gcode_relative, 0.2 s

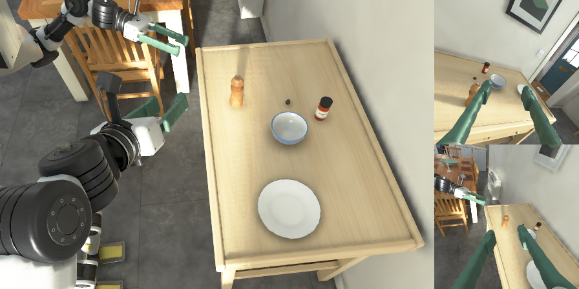R 534 8 1342, 37 81 -46, 92 -24 32, 45. L 552 404 1153, 88 -42 -22, -35 -89 28, 62. Camera 593 -379 1796, 5 54 -84, 99 -10 -1

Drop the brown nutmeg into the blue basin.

T1 G91 G1 X38.1 Y5.4 Z-2.1 A2.1 B2.3 C-3.8 S33.7
T2 G91 G1 X35.8 Y-3.0 Z11.5 A1.5 B3.1 C3.3 S54.7
